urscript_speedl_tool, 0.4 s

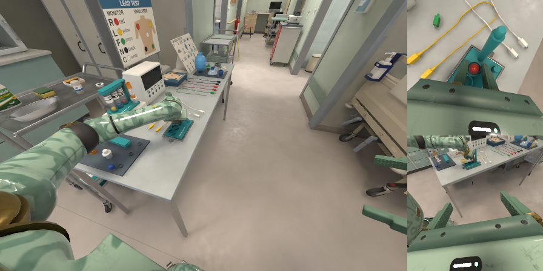R 318 235 113, -61 44 66, 66 -17 73, 110. L -139 447 579, -7 76 65, 100 1 9, 31. Base. Camera 492, 0 70 71, 100 0 0

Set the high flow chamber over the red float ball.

speedl(in_tool([0.000, 0.000, 0.000, 0.00, 0.00, 0.00]), a=5) # right
rq_move(0) # right
speedl(in_tool([0.026, -0.023, -0.039, 0.01, -0.01, 0.00]), a=5) # left
rq_move(184) # left
set_base([0.000, 0.000, 0.000])
